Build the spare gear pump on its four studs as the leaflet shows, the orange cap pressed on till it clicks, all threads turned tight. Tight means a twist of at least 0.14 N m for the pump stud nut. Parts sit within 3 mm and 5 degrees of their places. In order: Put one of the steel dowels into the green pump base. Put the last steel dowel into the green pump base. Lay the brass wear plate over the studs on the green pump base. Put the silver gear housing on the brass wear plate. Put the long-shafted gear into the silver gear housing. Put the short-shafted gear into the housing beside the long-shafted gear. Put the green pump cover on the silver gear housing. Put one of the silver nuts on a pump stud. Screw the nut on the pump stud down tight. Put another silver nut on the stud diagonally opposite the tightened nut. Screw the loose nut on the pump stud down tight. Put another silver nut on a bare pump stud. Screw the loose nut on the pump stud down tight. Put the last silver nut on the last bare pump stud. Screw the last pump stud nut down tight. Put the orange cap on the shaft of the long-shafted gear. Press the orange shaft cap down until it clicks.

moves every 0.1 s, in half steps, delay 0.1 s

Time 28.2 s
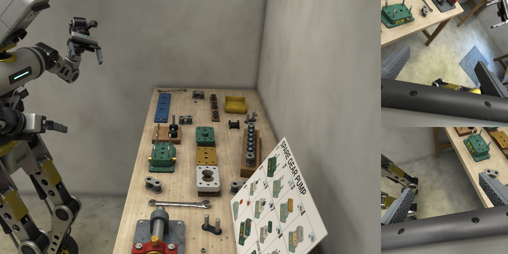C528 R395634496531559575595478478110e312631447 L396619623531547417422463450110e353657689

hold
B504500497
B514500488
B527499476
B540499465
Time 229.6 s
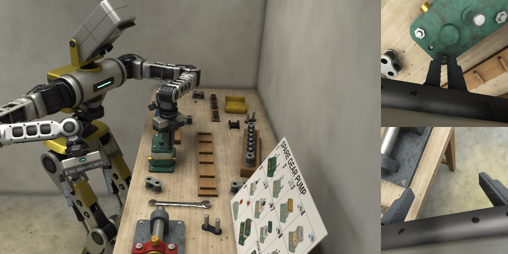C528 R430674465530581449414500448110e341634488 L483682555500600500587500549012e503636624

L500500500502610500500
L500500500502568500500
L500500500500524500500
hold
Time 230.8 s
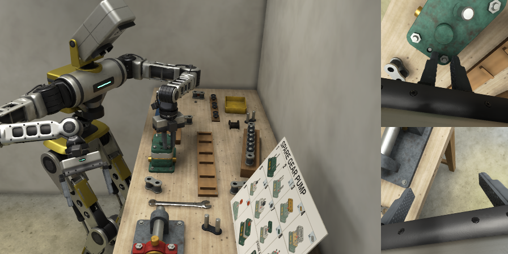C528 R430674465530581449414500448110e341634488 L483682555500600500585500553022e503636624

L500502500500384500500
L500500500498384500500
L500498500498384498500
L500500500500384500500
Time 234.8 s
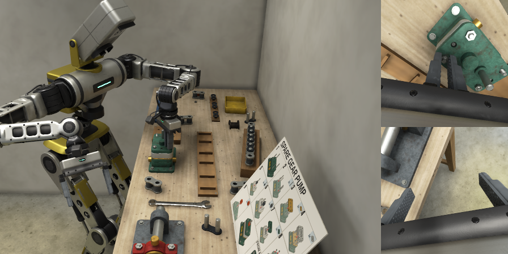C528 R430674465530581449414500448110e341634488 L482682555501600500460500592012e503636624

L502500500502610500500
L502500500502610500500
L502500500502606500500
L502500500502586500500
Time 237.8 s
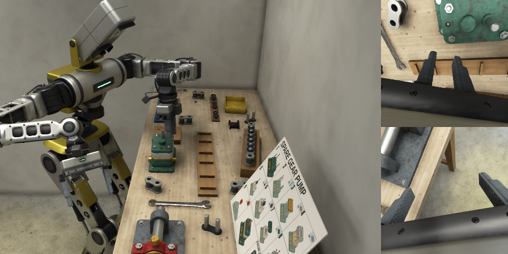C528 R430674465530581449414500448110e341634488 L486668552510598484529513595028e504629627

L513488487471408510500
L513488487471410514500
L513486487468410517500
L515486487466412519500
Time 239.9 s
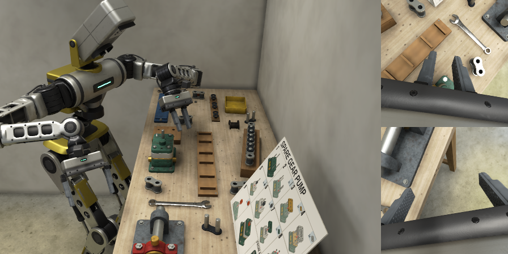C528 R432674466531581450415500447110e342634488 L498657544533578447415500448028e505640635

R502498502 L500498504 B480499551
B476498561
L500500502 B474498567
R500500502 B473498570
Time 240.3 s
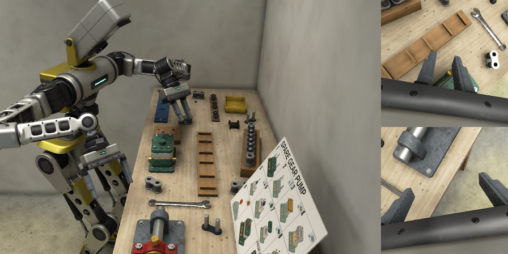C528 R446674479539581455425500434110e353634485 L499657567541578453424500434028e493640654

B474499568
B476499563
B479499554
R498500498 B484499542
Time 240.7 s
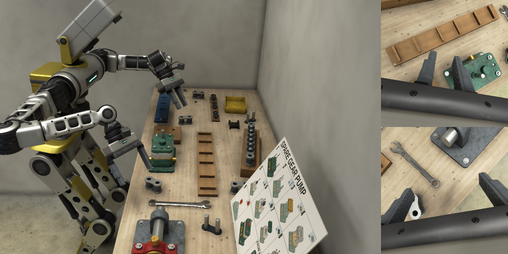C528 R461674497547581464440499420110e369634485 L495656594549578462439500421028e471640679

L500500498 B490499527
B496500512
R500502496 L502502496
hold
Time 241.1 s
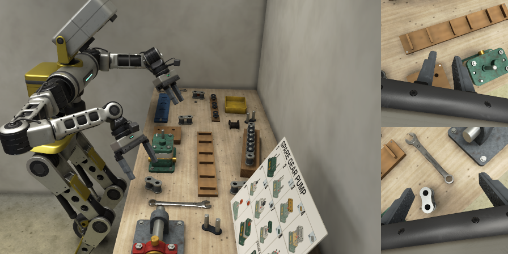C528 R465674504550581467446500416110e376634485 L492656602552578466445500417028e460640688

hold
hold
hold
L504508524500496502500
L507516553500490504500
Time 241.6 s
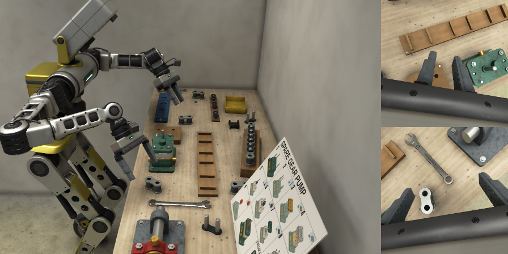C528 R465674503549581467445500416110e375634485 L492657602552578466445500417028e460640688

L513524585501482506500
L517528606501476508500
L518532620501470510500
L519532626501466510500
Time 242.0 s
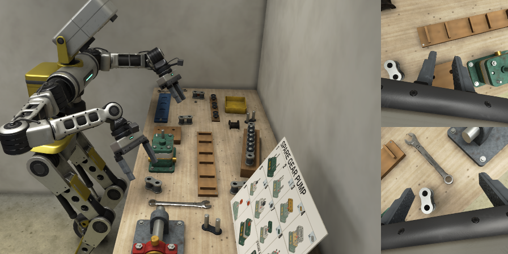C528 R465674503550581467445500416110e375634485 L495661619552581473455499411028e456643700

L519530626501462508500
L517530626501462508500
L517530626503460506500
L517530626503458506500
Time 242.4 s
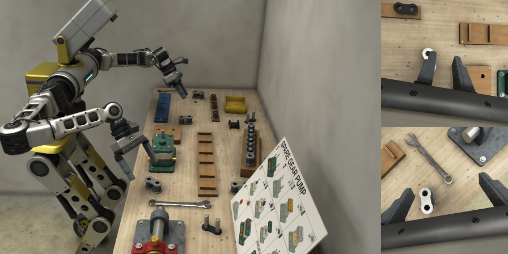C528 R465674503550581468445500416110e375634485 L499668646552584487481497402028e445646717

L517530626502458504500
L519530628502458502500
L517532626504458500500
L517532624504460500500
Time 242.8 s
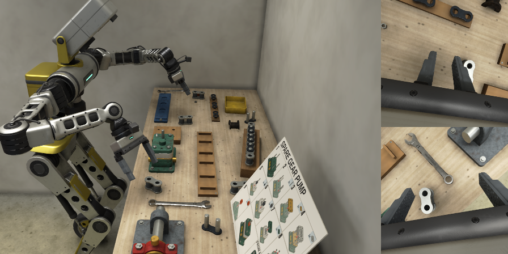C528 R465674503550581467445500416110e375634485 L503675674550586505513498401028e434646728

L517536622502464498500e457490530
L520538616502468498500
L518536598502476498500
L514536573502482498500
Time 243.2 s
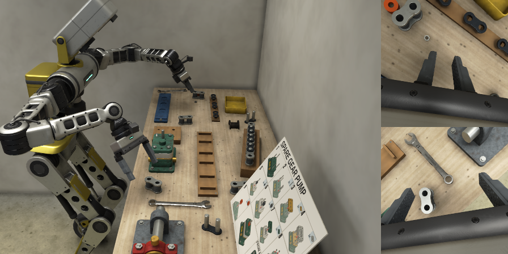C528 R465674503549581467445500416110e375634485 L507683701547586520540500408028e425645734

L510532547502488498500
L508528527502492498500
L505516512
hold
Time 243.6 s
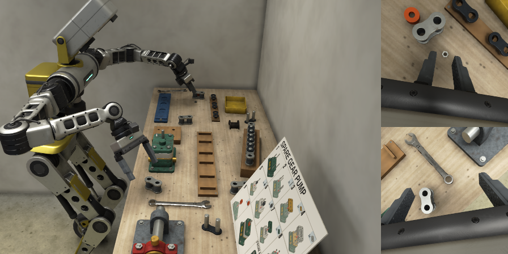C528 R465674503549581467445500416110e375634485 L510690713546585526549500413028e422646736

hold
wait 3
L502498498
hold
hold
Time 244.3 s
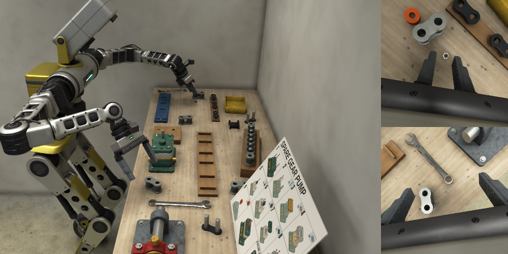C528 R465674503549581467445500416110e375634485 L510690713546585526549500413028e423646735

hold
L502504500498508500500
L504508500498518500500
L506514501500530502500
L510522499500538500500
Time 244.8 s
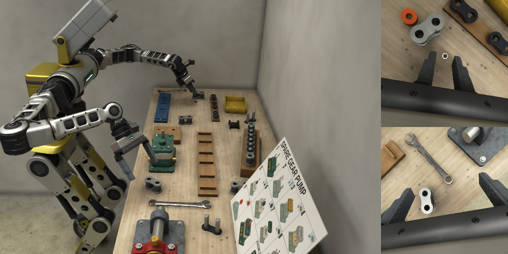C528 R465674503549581467445500416110e375634485 L510691713548585523543500410028e421646736

L512530499500538500500
L512534499500532498500
L512534499500520498500
L510532501500508500500
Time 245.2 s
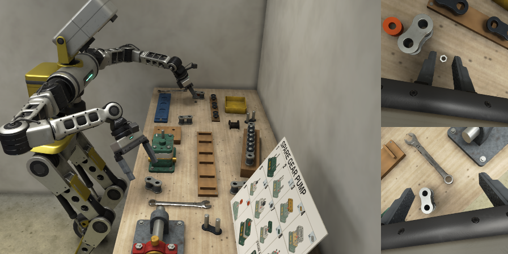C528 R465674503549581467445500416110e375634485 L513697713552585510518500402028e419646737

L508526501
L504518500500502500500
L502510500
L500502500500500500472
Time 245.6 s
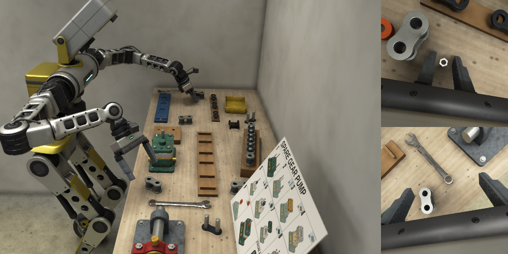C528 R465674503549581467445500416110e375634485 L515703713552585507514500401028e420648737

L500500500
hold
hold
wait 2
L500486500
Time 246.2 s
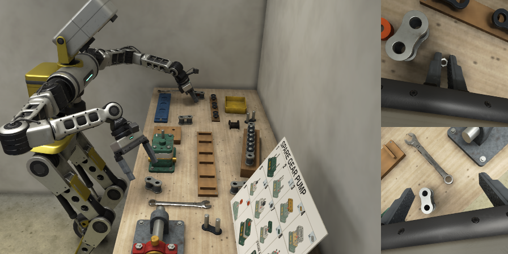C528 R465674503549581467445500416110e375634485 L515703713552585507514500401012e420648737

L500472498
L495464486500502500500
L491462469500504500500
L482460448500506500500
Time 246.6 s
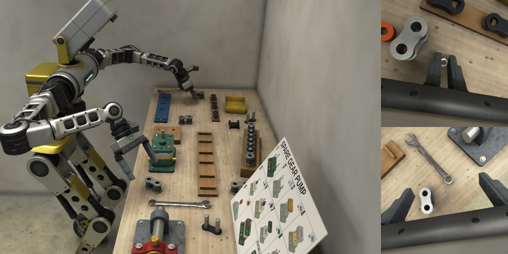C528 R465674503549581467445500416110e375634485 L514698711553585507513500401012e419647737

L476460426500508502500
L470460403500512502500
L466458387500516502500e529498485
L462460380500518502500e538496479
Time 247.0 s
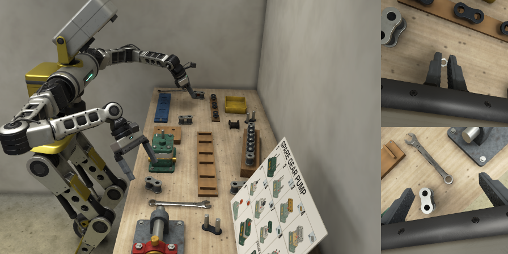C528 R465674503549581467445500416110e375634485 L509689696553585504507500400012e422647736

L462462380500518502500
L462464378500520504500
L462464378500522502500
L462468378498522502500
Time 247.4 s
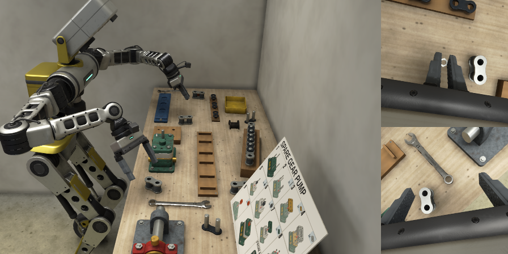C528 R465674503549581467445500416110e375634485 L501681670551586497493500400012e432647729

L461470376498522502500
L461470376500522500500
L461472376500520500500
L463472376498520500500e560486411
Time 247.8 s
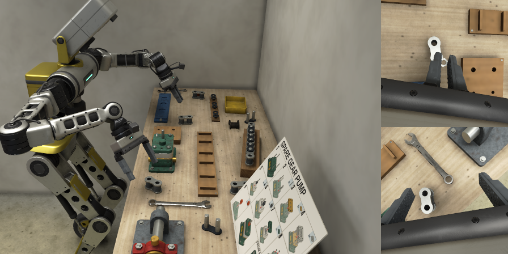C528 R465674503549581467445500416110e375634485 L492674643549586488476500403012e446648716

L463474376498520500500
L461476376498520498500
L461480376500520498500
L461482376498518498500
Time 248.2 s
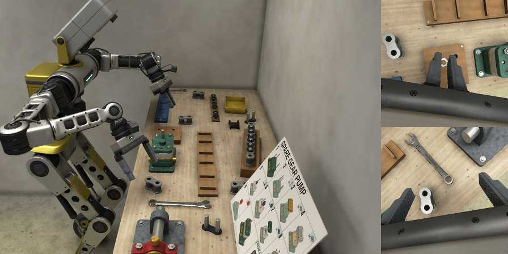C528 R465674503549581467445500416110e375634485 L484668616547586480462499407012e458645695

L462486380498516498500
L467492399498512498500
L473500419498510498500
L483508444
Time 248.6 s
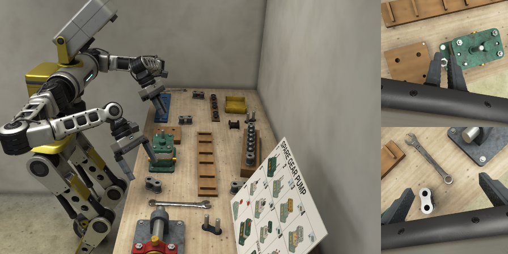C528 R465674503549581467445500416110e375634485 L476665590546585475452500412012e462642672

L489514465500504500500
L495510484
L498504496
hold
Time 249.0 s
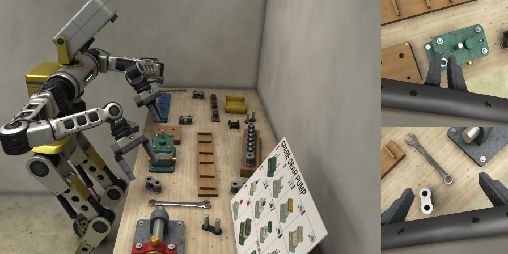C528 R465674503549581467445500416110e375634485 L473667582546585473449500414012e462642664

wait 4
L500500502
hold
hold
hold
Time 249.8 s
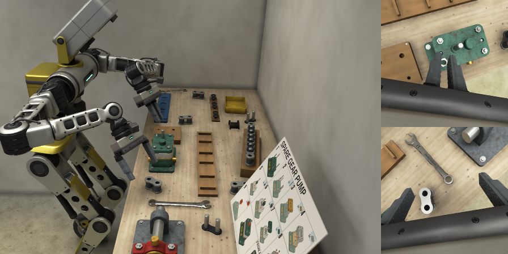C528 R465674503549581467445500416110e375634485 L473667582546585473449500414012e462642664

L495512490
L492526481498502500500
L491534483
L493532489
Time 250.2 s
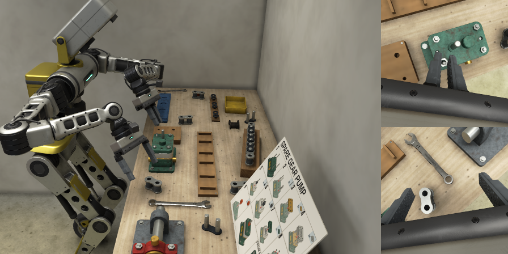C528 R465674503549581467445500416110e375634485 L472671579545585472448500415012e462643663

L496528496
L500522498
L500512500
hold
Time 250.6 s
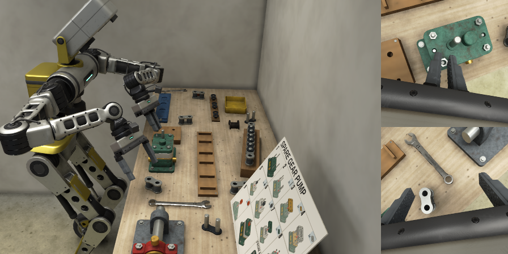C528 R465674503549581467445500416110e375634485 L471676578545584472448499415012e461647663

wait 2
L500502500
L500508500502500500500
L500510500
L500510500
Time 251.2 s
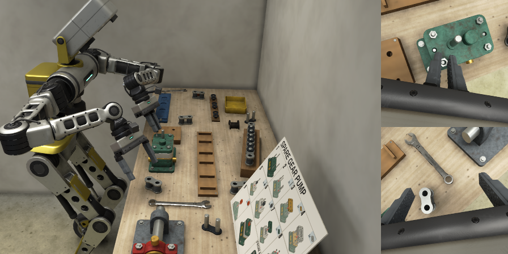C528 R465674503549581467445500416110e375634485 L471677579545585472448500415012e461647663

L500508500
L500508500
L500508500
L500508500
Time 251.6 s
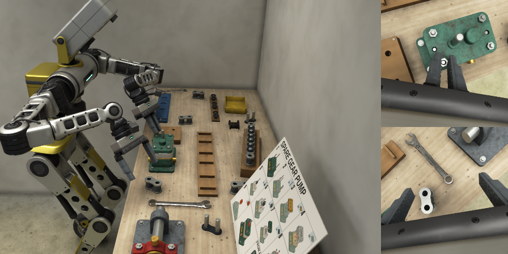C528 R465674503549581467445500416110e375634485 L471679578545585472448500415012e461648663

L500506500
L500504500
hold
hold
L500500500
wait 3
L500502500500500500510
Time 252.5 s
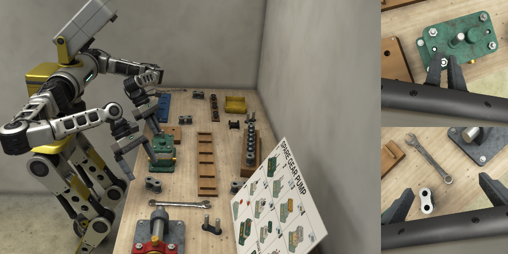C528 R465674503549581467445500416110e375634485 L471680578545585472448500415012e461649663

L502504500502500502500
L502502500513500517500
L500498500521498534500
L496498500520486544500
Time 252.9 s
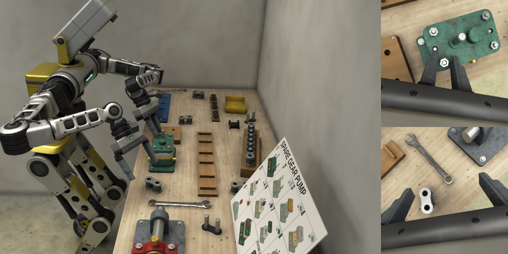C528 R465674503549581467445500416110e375634485 L471681579541588476448501415022e461648661

L494502503518468548500e496478459
L494504505518450546500e497454464
L494502503516434542500e497444468
Re500498500 L496500502508424525500
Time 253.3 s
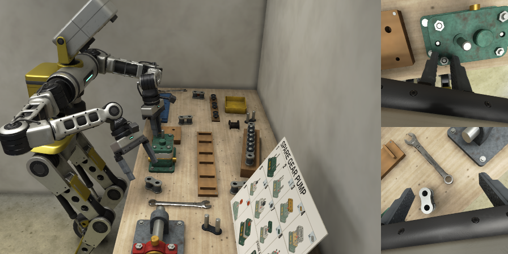C528 R465674503549581467445500416110e375634485 L470681579511599495469499405022e460642652

L500500500501418508500
L500500500500418502500
L500502500500422500500
L500500500500450498500
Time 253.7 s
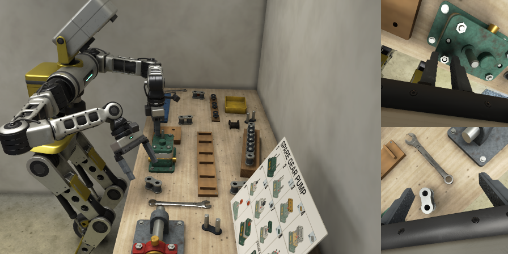C528 R465674503550581467445500416110e375634485 L470681579500600500528500404022e459638650

L500500500500482500478
hold
L500502500500510500500
L500502500500552500500
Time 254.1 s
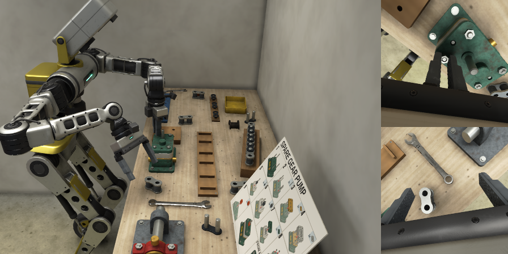C528 R465674503549581467445500416110e375634485 L470681579500600501548501412012e459638649

L500502500500594500500
L500502500500614500500
L500504500500618500500
L500504500500618502500
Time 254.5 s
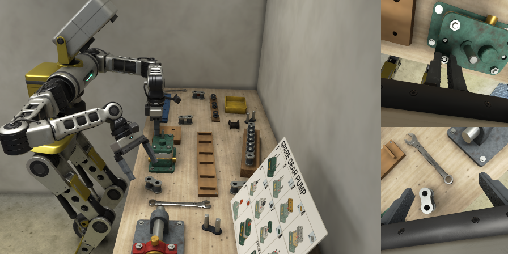C528 R465674503549581467445500416110e375634485 L470681579500600500492500400012e459637650

L500504500500618502500
L500504500500620500500
L500504502500620500500
L500504502500618500500
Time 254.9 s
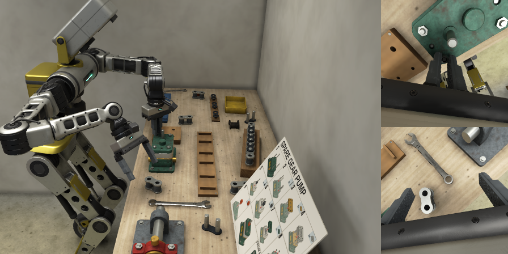C528 R465674503550581467445500416110e375634485 L470681579500600500417500444012e460636650

L500504502502618500500
L500504502502618502500
L500504502502618502500
L502504502500618500500e502504500
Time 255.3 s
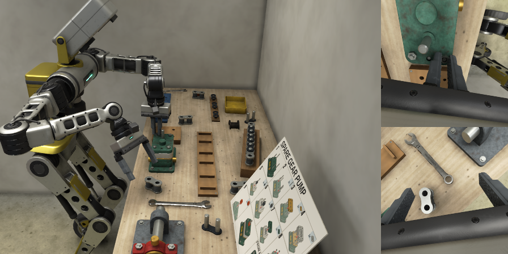C528 R465674503549581467445500416110e375634485 L469681579500600500404500529012e460635650

L502504502500618500500
L502504502502618500500
L502504500502618500500
L502504500502620502500
